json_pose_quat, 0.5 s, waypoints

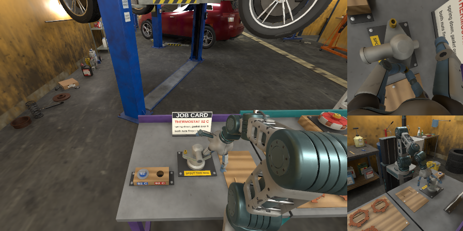R 503 -37 962, 32 19 -93, 51 -86 0, 6, tips 0 -11 155, 102 0 154, 0 14 157, -97 0 156. Base. Camera 25 160 1558, 79 -3 -61, -4 -100 0
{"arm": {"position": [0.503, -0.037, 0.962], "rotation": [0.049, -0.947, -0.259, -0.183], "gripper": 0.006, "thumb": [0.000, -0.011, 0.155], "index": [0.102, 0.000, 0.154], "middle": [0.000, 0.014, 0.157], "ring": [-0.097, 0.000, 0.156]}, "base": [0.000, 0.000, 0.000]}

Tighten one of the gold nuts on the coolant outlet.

{"arm": {"position": [0.505, -0.037, 0.960], "rotation": [0.049, -0.947, -0.259, -0.182], "gripper": 0.014, "thumb": [0.000, -0.016, 0.155], "index": [0.104, 0.000, 0.153], "middle": [0.000, 0.019, 0.158]}}
